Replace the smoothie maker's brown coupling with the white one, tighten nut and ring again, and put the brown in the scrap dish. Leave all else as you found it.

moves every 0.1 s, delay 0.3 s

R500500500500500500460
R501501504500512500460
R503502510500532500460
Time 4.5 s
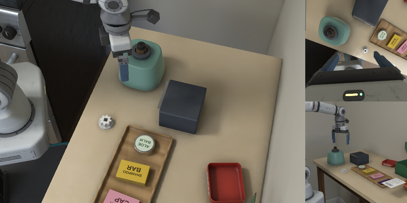C554 R484724440500600500521500402110e392653443

R505504516500546500460
R506505518500551500460
R507505519500551500460
R507504519500552500462
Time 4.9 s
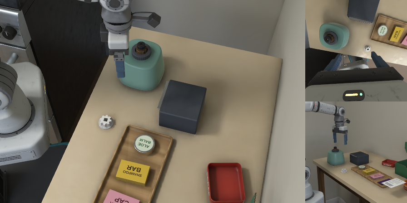C554 R485725443500600500485500401085e393653443

R506504519501552500500
R506504519501552500500
R506505519500551500500
R506505519500551500500
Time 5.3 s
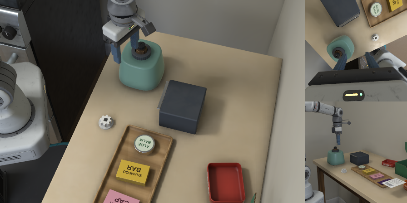C554 R488727451499600499424499435049e396653444

R506504519500551500500
R506504519500552500500
R507505519500552500500
R506505519500552499500
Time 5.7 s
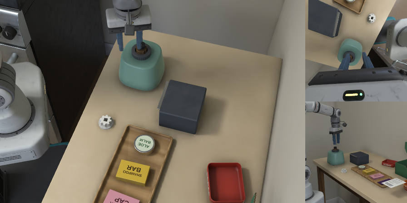C554 R490729459499600500400499500038e400653445

R505504517500551499500
R505504517500551500500
R505503512501539500500
R502501506501520500500
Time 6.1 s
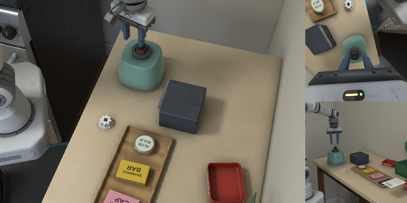C554 R492731466500600499425500566038e403654446

hold
hold
hold
hold
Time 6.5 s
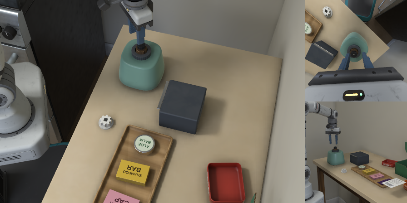C554 R493732469500600500452500588038e405654447

hold
R507504498500501500500
R512510497
R511517498499501500500
R504521499
R500518500
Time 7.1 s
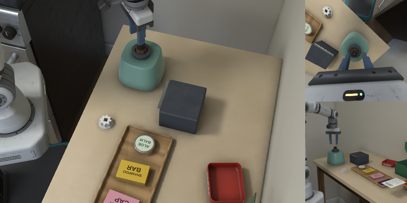C554 R496734469500600500453499588038e407654447

R500513500
R500506500
hold
hold
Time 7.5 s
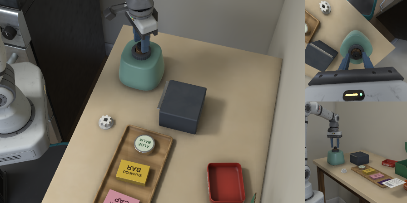C554 R497741469500600500453500588038e410655448

hold
R500500500500501500462
hold
hold
hold
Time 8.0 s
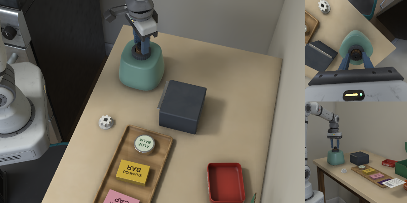C554 R497741469500600500454500589038e410655448

hold
hold
R500499500500496500500
R500499500500477500500
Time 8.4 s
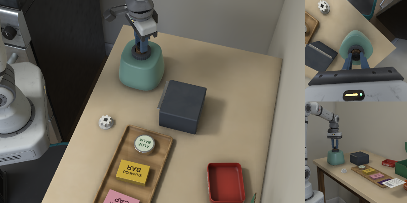C554 R497741469500600500454500589022e410655448

R500499500500455500500
R500499500500443500500
R500499500500441500500
R500499500500440500500
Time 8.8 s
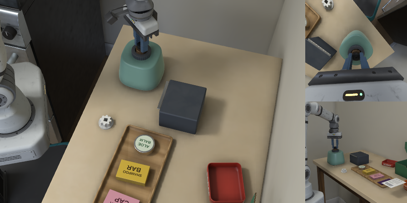C554 R497741469500600499430500571022e410655448

R501499500500440500500
R501499500500440500500
R501499500500440500500
R501499500500440500500
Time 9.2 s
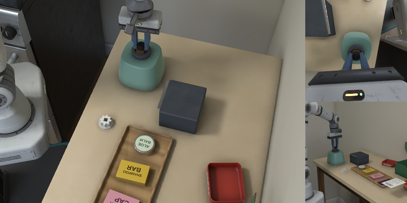C554 R497741469500600500400500497022e410655448

R501499500500440500500
R501499500500441500500
R501499500500441500500
R501499500500440500500
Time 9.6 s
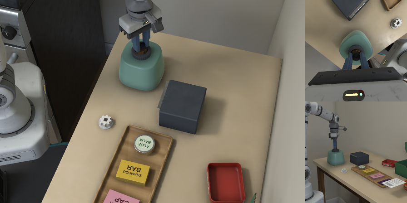C554 R497741469500600500435500424022e410655448

R501499500500440500500
R501499500500440500500
R501499500500441500500
R501499500500441500500
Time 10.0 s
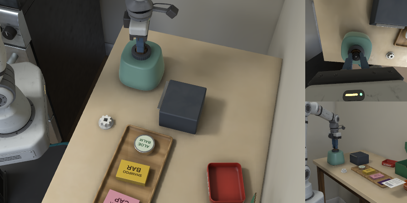C554 R497741469500600500512500401022e410655448

R501499500500440500500
R501499500500440499500
R501499500500440499500
R501499500500440500500
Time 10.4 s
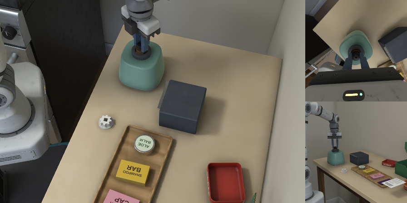C554 R497741468500600500581500441022e410655448

R501499500500440500500
R501499500500440499500
R501499500500441500500
R500499500500441500500
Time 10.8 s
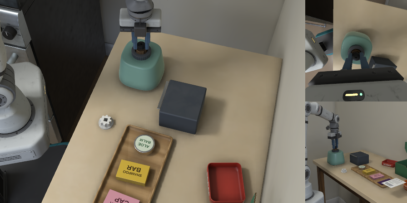C554 R497741468500600500598500520022e410655448

R500499500500440500500
R500499500500440500500
R500499500500444500500
R500499500501463500500
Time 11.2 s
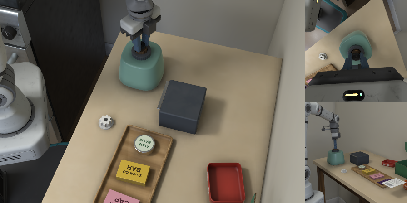C554 R497741468500600500552501586022e410655448

hold
hold
R500499500500500500500
hold
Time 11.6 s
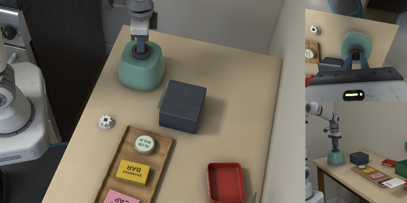C554 R497741469500600500501500600022e410655448

hold
R500499500500500500510
hold
hold
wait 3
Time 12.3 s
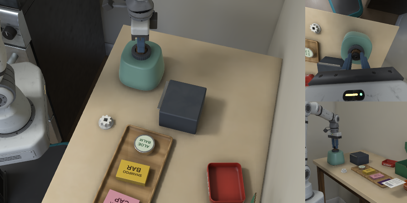C554 R497741469500600500501500600032e410655448

R500500500500513500500
R500500500500535500500
R500500500500552500500
R500500500500559500500
R500500500500560500500
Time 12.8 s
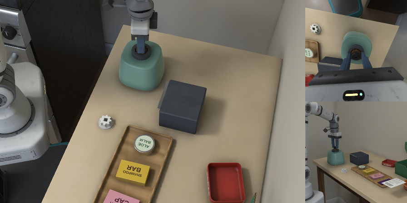C554 R497741469500600500512500599032e410655448

R500500500500561500500
R500500500500561500500
R500500500500560500500
R500500500500560500500
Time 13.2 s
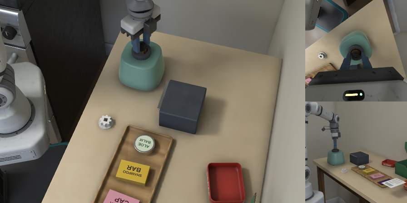C554 R497741469500600500580500560032e410655448

R500500500500560500500
R500500500500560500500
R500500500500560500500
R500499500500561500500
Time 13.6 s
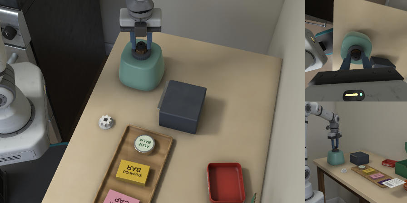C554 R497741469500600500598500480032e410655448

R500499500501561500500
R500500500501560500500
R500500500500560500500
R500500500500560500500
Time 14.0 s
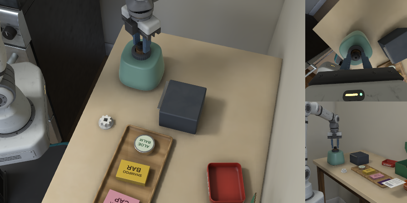C554 R497741469500600500551500414032e410655448

R500500500500561500500
R499500500500561500500
R500499500500560501500
R500499500501560500500
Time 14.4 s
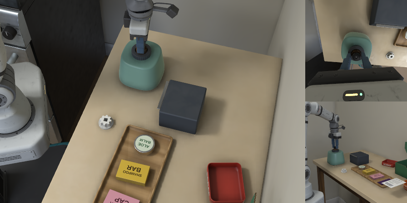C554 R497741469501600500470500405032e410655448

R500500499501560500500
R499500500500560500500
R500500500500560500500
R500500500500548500500
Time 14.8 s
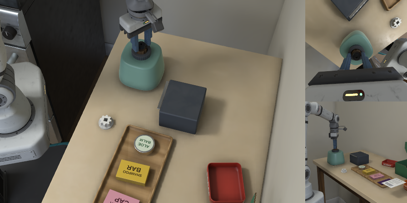C554 R497741469500600500409500459032e410655448

R500500500500526500500
hold
hold
hold
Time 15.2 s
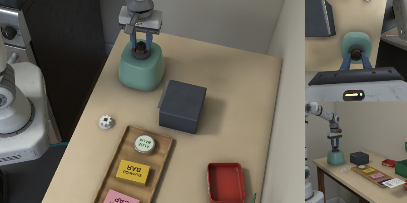C554 R497741468500600500404500529032e410655448

R500500500500500500468
hold
hold
hold
R500499500500496500500
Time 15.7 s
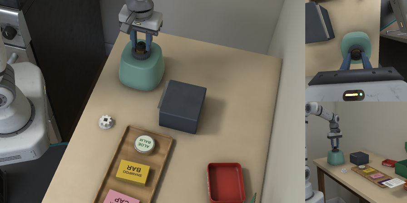C554 R497741469500600500405500532026e410655448

R500499500500477500500
R500499500500455500500
R500499500500442500500
R501499499500440500500
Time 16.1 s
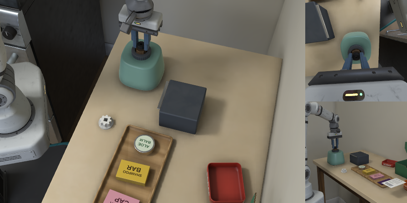C554 R497741469500600500404500528023e410655448

R501499500500440500500
R501499500500440500500
R501499500500439500500
R501499500500439500500
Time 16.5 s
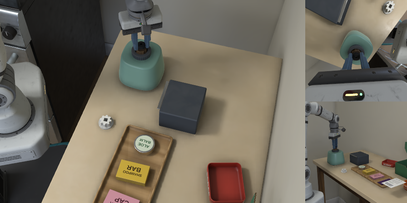C554 R497741469500600500412500452023e410655448

R501499500500440499500
R501499500500440499500
R501499500500440500500
R501499500500439500500
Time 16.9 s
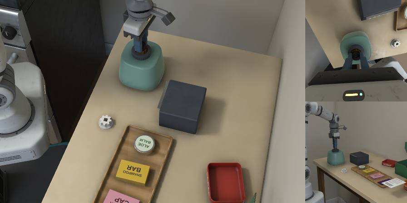C554 R496741469500600500477500403023e410655448

R501499500500439500500
R501499500501440500500
R501499501501440500500
R501499501500440500500
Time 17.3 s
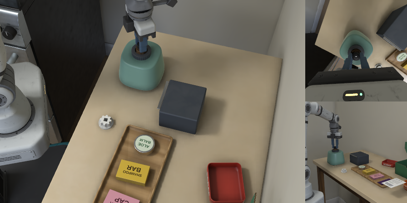C554 R496741468500600500557500418023e410655448

R501499501500439500500
R501499501500439500500
R501499501500439500500
R500499501500440500500
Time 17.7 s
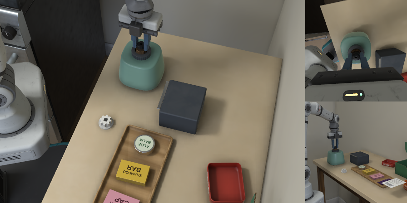C554 R497741468500600500599500487023e410655448

R500499501500440500500
R500499501500440500500
R500499500500439500500
R500499500500443500500
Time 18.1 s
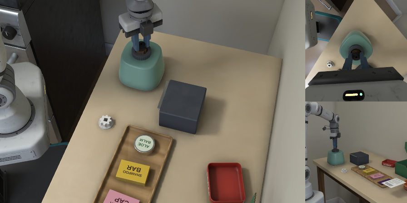C554 R497741468500600500576500565023e410655448

R500499500500463500500
R500499500500485500500
hold
hold
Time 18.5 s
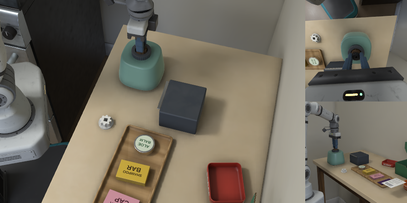C554 R497741469500600500507500600023e410655448

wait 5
R500498500500500500510
R500498500500500500509
hold
hold
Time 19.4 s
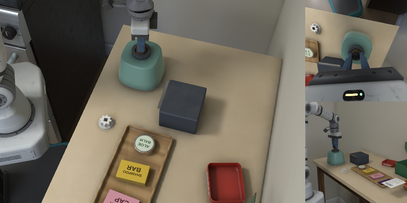C554 R497741469500600500501500600023e410655448

R500501500500512500500
R500501500500534500500
R500500500500552500500
R500500500501560500500
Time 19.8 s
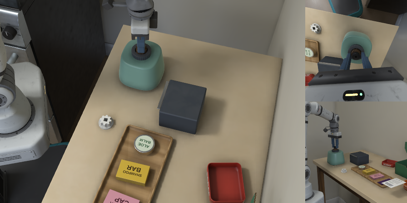C554 R497740469500600500506500600032e410655448

R499500500501561500500
R499500500500560500500
R500499500500560500500
R501499500500560500500
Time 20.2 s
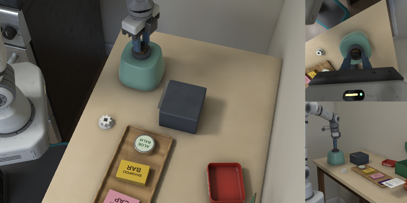C554 R497741469500600501574500567032e410655448

R500500500500561501500
R500500500500561501500
R500500500500560500500
R500500500500560500500
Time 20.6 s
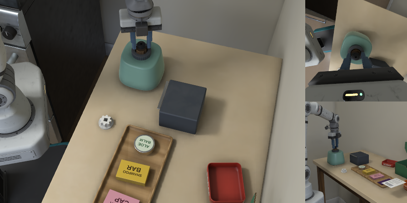C554 R497740469500600500600500490032e410655448

R499500500500560500500
R500500500500560500500
R500499500500560500500
R500499500501561500500
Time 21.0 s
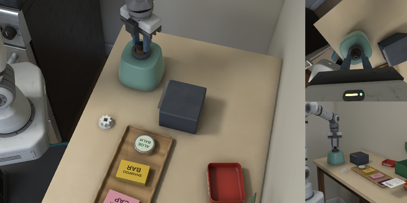C554 R497741469500600500560500420032e410655448

R500500500501561500500
R500500499500560500500
R500500500500560500500
R500500500500560500500
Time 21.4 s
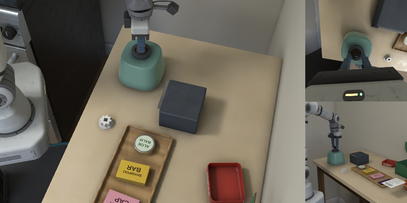C554 R497740469500600500480500402032e409655448

R500500500501561500500
R500500500500561500500
R500500500500560500500
R500500500500560500500
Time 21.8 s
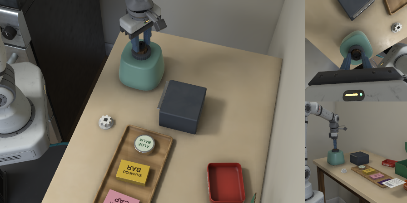C554 R497740468500600500414500449032e410655448

R500499500501548500500
R500499500501526500500
hold
hold
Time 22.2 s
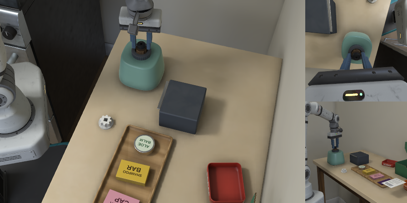C554 R497741468500600500403500525032e410655448

hold
hold
hold
R500501500
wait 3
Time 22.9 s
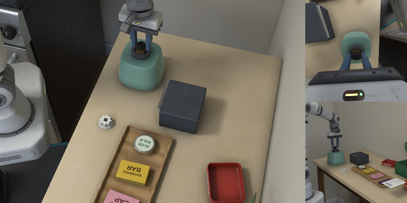C554 R497740468500600500405500532032e410655448

R500500500500500500468
hold
hold
hold
hold
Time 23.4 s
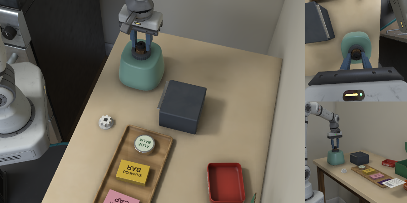C554 R497741469500600500405500532029e410655448

hold
R500499500500496500500
R500499500500477500500
R500499500500455500500
R500499500500443500500
